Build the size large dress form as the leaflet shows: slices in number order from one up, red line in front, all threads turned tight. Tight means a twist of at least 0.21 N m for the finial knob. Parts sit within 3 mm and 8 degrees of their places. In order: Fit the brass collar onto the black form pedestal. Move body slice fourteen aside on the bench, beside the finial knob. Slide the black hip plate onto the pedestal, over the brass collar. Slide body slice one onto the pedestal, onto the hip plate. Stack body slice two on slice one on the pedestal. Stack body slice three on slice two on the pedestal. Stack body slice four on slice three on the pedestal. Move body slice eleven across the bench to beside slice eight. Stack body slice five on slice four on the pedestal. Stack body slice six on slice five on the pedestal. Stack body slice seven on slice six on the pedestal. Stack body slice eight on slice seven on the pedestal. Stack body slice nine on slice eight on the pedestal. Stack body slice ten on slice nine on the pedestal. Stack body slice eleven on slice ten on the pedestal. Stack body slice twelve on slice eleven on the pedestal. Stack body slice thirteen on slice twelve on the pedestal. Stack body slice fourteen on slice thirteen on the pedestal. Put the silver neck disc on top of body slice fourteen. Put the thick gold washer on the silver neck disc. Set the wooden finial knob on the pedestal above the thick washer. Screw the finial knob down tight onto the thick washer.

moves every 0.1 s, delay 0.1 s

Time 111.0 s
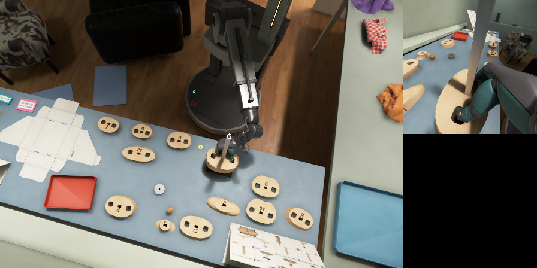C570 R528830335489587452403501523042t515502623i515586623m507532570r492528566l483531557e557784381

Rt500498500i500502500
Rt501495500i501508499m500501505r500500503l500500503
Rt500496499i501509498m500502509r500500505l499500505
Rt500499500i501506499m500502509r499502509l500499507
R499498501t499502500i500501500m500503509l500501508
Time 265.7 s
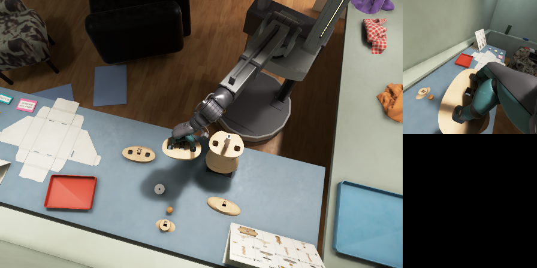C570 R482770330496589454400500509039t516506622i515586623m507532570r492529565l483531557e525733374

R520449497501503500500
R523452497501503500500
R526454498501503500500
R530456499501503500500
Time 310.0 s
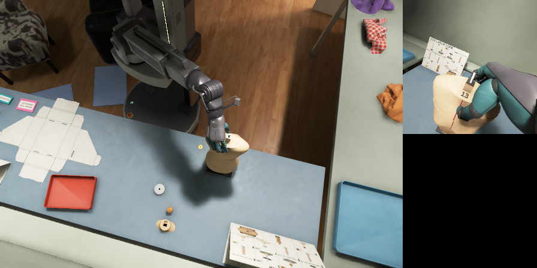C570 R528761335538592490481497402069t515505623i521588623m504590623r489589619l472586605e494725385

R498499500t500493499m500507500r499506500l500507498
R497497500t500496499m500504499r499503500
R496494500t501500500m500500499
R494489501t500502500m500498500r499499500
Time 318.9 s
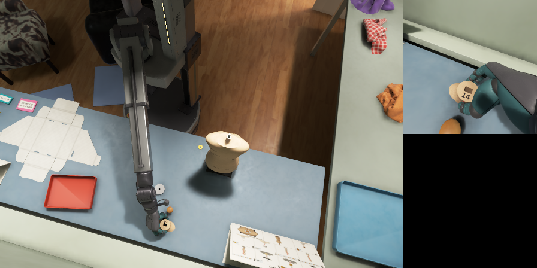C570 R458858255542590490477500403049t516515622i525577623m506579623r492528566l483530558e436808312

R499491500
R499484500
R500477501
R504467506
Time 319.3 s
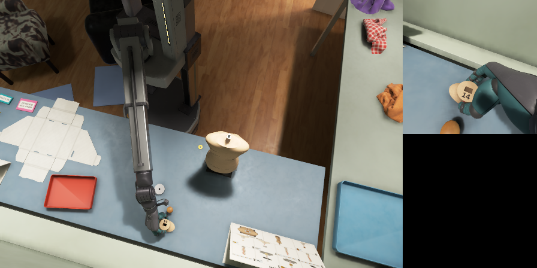C570 R458854255542590490477500403049t516515622i525577623m506579623r492528565l483531557e436805312

R510460513
R516458521
R521458526
R524458528
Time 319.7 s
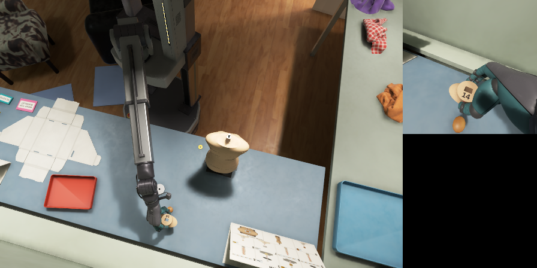C570 R463837262542590490477500403049t515515622i525577623m506580623r492528565l483531557e439791318

R524459528
R525460527
R525460525
R524459524
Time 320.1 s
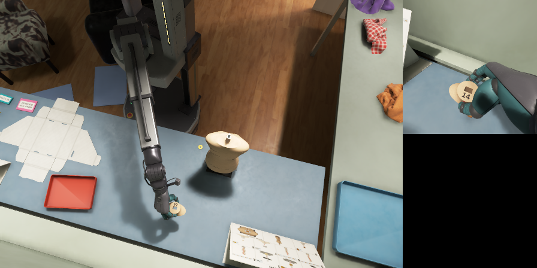C570 R474819274541590490477500403049t515515622i525577623m506579623r492528565l483531557e448776330

R525457524
R524457523
R524457521
R524456520
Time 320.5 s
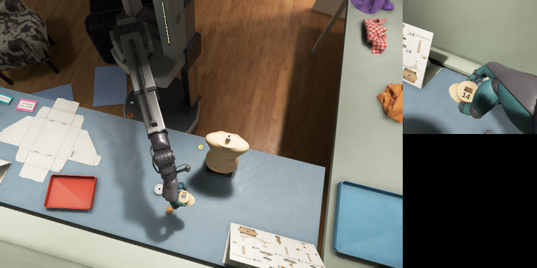C570 R485801285541591490477500403049t515515622i525577623m506579623r492528565l483531557e457760340

R524455520
R523456519
R523455519
R522455519
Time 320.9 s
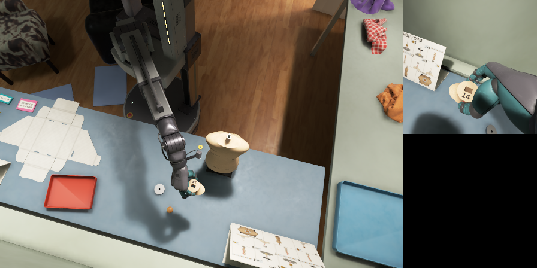C570 R496782293541591490477500403049t515515622i525577623m506579623r492528565l483531557e466744348

R523455520
R523455520
R522456521
R521457523
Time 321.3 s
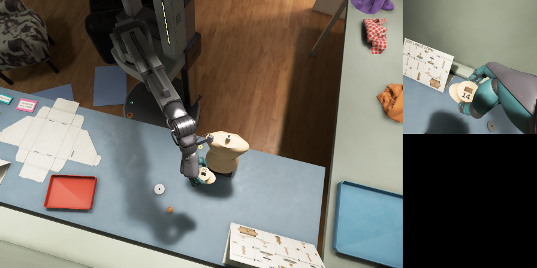C570 R506762302541591490477500403049t515515622i525577623m506579623r492528565l483531557e475727355

R521457525
R522459527
R522461530
R522464533
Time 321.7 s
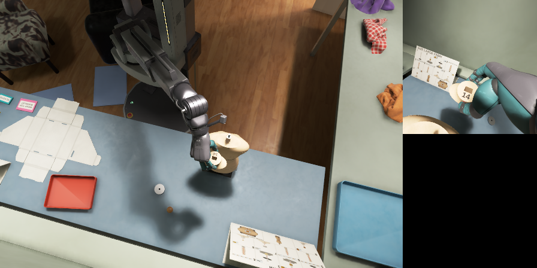C570 R516744314541591490477500403049t515515622i525577623m506579623r492528565l483531557e483712364

R522469535
R521478537
R519488536
R513500526
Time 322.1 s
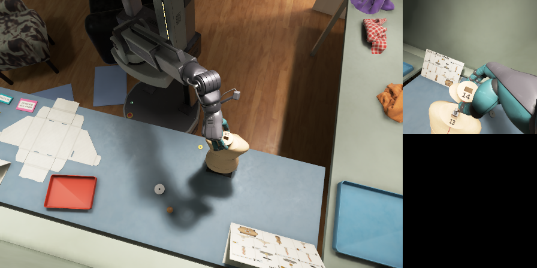C570 R526733330541591490477500403049t515515622i525577623m506579623r492528565l483531557e491701377

R506509514
R501509505
R499504501
hold
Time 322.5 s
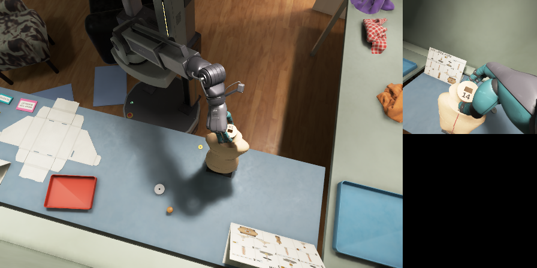C570 R529736335541591490477500403049t515515622i525577623m506579623r492528565l483531557e494703384

hold
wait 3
Rt501537487i497479496m501478493r500501498
R498498499
hold
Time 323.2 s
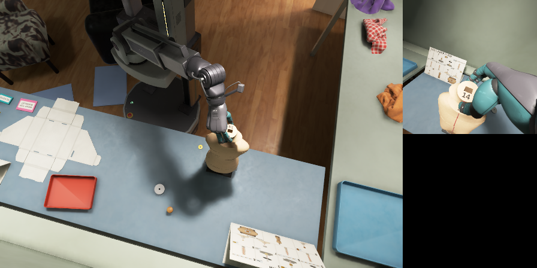C570 R529736335541591491477500403049t515515622i524577623m507580623r492529564l483531556e494703384

R498499500
hold
R498500500
R499503499499500500500t505537487m498478494
R500507499498500499500
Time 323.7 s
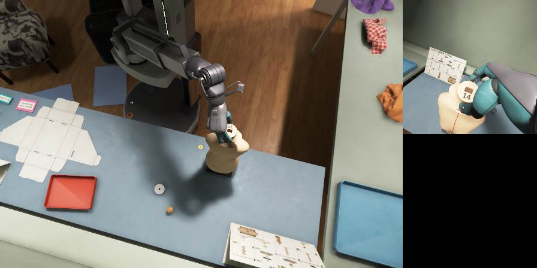C570 R528735335541591491477500403049t513515622i524577623m508580623r492529564l483531556e494703384

R500514500498500499500
R499519500
R499519500
R498515500
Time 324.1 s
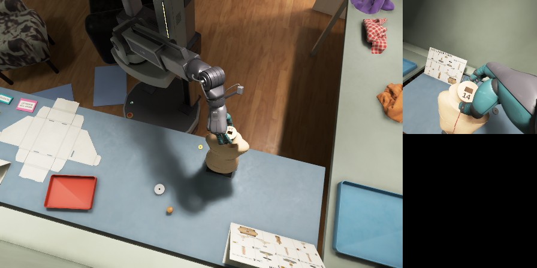C570 R529741335542590488477498403049t514515622i524577623m507580623r492529564l483531556e494709385

R498511500
R498508499
hold
hold
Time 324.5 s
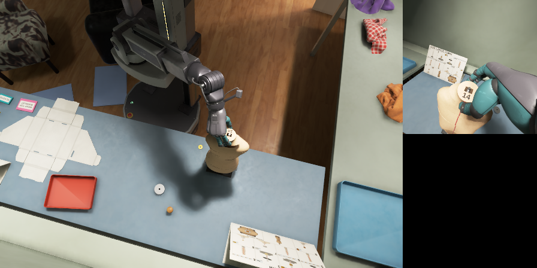C570 R529747335542590488477498403049t514515622i524577623m507580623r492529564l483531556e494714385

hold
R499506500t505537487
R499512500
R498514500
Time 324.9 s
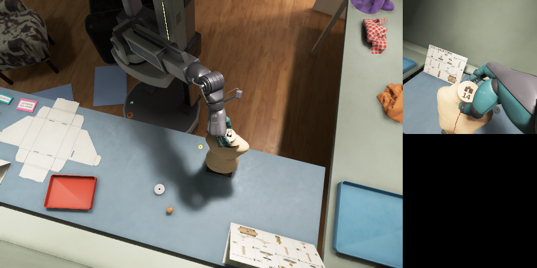C570 R529748335542590488477498403049t515515622i524577623m507580623r492529564l483531556e494715385

R498512500t503529492i498484498m500483496
R498507500t501510499i499495500m500494499r500500499
Rt499500500i500501500m500501500r500499500
R499501500t499499500r499500500
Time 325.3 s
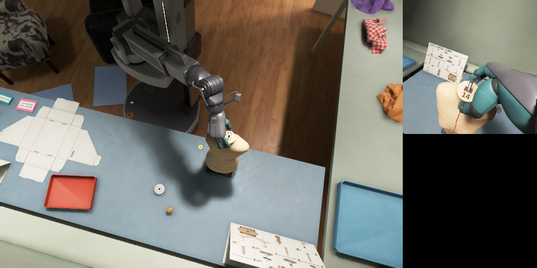C570 R529753335542590488477498403049t516515622i524578623m507580623r493529564l483531556e494719386

Rm500501500r500501500
Rt499499500i499500500r500501500
Rt500497500i500502500m500502500
Rt500494500i500506500m500506500r500500503l500499504
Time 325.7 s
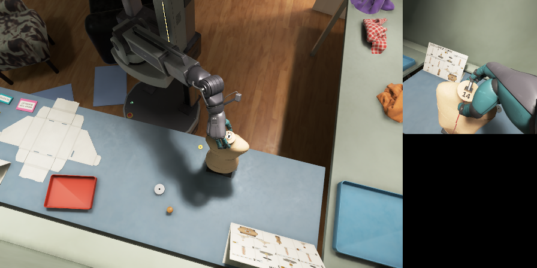C570 R529753336542590488477498403054t515512622i524580623m507582623r493529564l483531557e494719386

Ri500508500m500508500r499500507l500500504
Rt500498500i500505500m500505500r499500506l500500509
Ri500501500m499500500l500500505
R497498499t500502500m500497500r499502507l499501508
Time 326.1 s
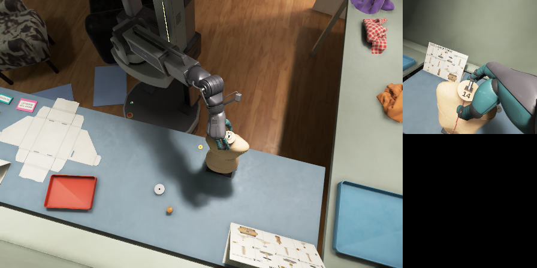C570 R529753336542590488477498403066t515507622i524587623m507589623r492529571l483531563e494719386

R496495500t500500499i500501500m500498500r499502505
R493488501m500500499r500501503l500501505
R489480502m500501500r500501502
R476480499t500499500m500501500r500500501l500501502
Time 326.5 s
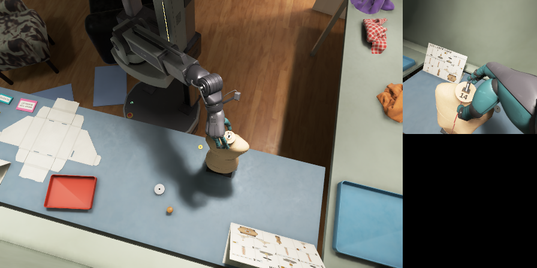C570 R527750336542590488477498403065t515508622i524588623m506587623r491531577l482532569e493717386

R461489494500500501500l500501502
R451501488500501502500
R449513485501500502500
R452522484501500502500
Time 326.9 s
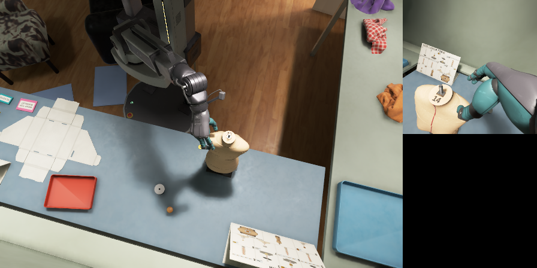C570 R511747333541591488477498403066t515507622i524588623m506588623r491531578l482532570e481714385

R455527484501500502500
R459532483501500503500
R462536483501501503500
R466539483500501503500
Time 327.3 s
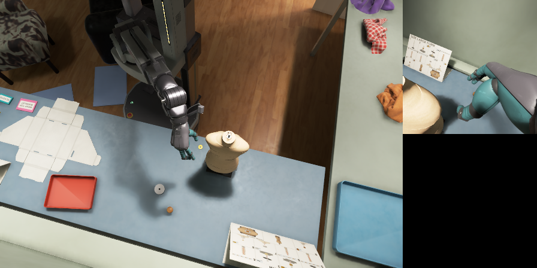C570 R493760326538592490478499403066t515507622i524588623m506588623r491531578l482532570e466723379

R469542483500500503500
R472543483501500503500
R474545483501500504500
R476545484501501504500
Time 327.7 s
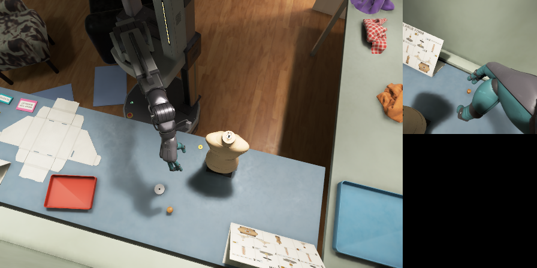C570 R480779318534594491478499403066t515507622i524588623m506588623r491531578l482532570e456737374

R477546485501501504500
R478547485501500504500
R477548485501500504500
R477547485501500504500
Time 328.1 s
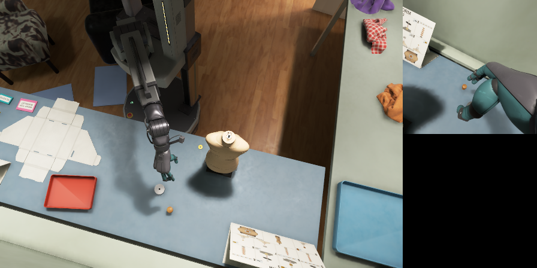C570 R471799312529596493478499403066t515507622i524588623m506588623r491531578l482532570e450753367

R475546486501500504500
R474546486501500503500
R472545486501501503500
R471544487501501504500
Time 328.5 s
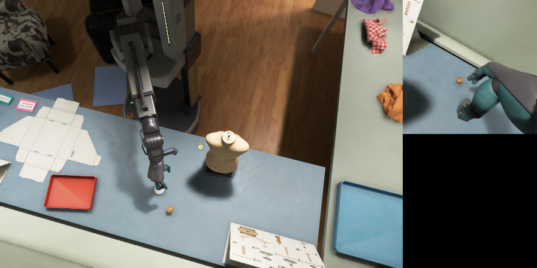C570 R460820305524597495478500402066t515507622i524588623m506588623r491531578l482532570e444769361

R470543489501500504500
R473543490501500503500
R478540492500500503500
R485533495
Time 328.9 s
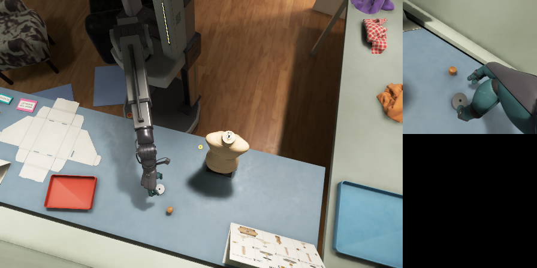C570 R449839301520598496478500403066t515507622i524588623m506588623r491531578l482532570e437784355

R493525497500500502500
R497515499
R499507500
hold
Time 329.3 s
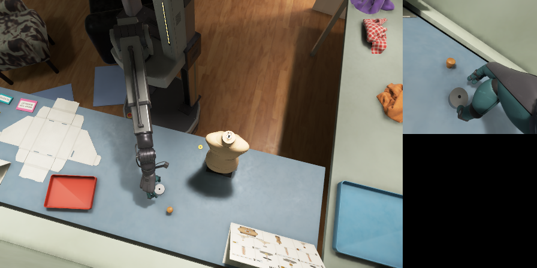C570 R446848300517598496478500402066t515507622i524588623m506588623r491531578l482532570e435793354

hold
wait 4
R500500500
hold
hold
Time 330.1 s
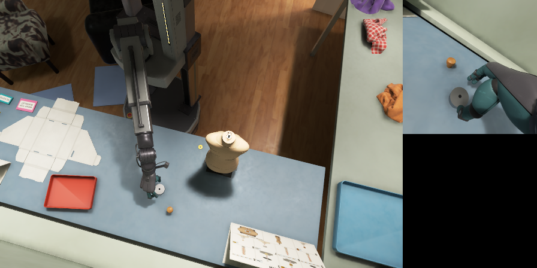C570 R446849300517598496478500403066t515507622i524588623m506588623r491531578l482532570e435794354

R499501500
R499505500
R500511500
R501515499
R501517499
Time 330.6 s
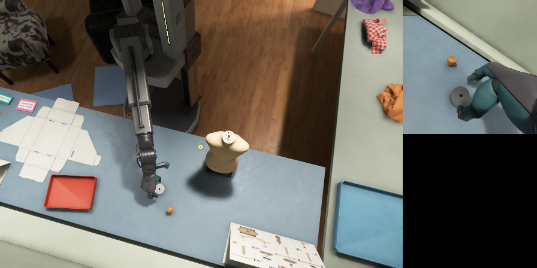C570 R446851300517598496478500403066t515507622i524588623m506588623r491531578l482532570e435796354

R501515500
R501512500
R501510500
R500509499
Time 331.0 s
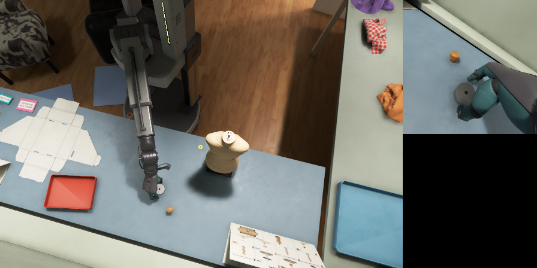C570 R447858300517598496478500403066t515507622i524588623m506588623r491531578l482532570e436801353

R500505499
hold
Rt500503500i500498500m500496500
Rt500506500i500494500m500493500
Rt500509500i500491500m500489500
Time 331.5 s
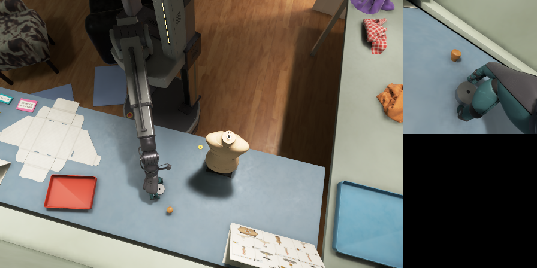C570 R448859299517598495478499403065t515507622i524587623m506587623r491531578l482532570e436803353

Rt500511500i500490500m500488500
Rt500510500i500490500m500488500
Rt500496500i500490500m499488500
R499504501i500499500m499488500
